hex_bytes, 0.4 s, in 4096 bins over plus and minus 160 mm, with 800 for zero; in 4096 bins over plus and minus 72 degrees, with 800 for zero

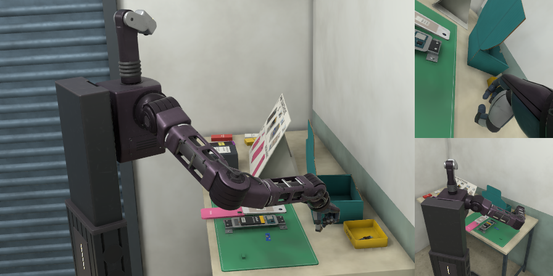R 302 825 1578, 1 100 -1, 59 0 81, 5, tips 14 27 90, 15 52 91, 6 36 62, -8 34 55, -18 33 49. Base. Camera 1681, -2 31 95, 100 5 0

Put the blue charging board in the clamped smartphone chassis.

D116FC8218017FB5AAF06800800800800800800800800800800800800800800800800800800
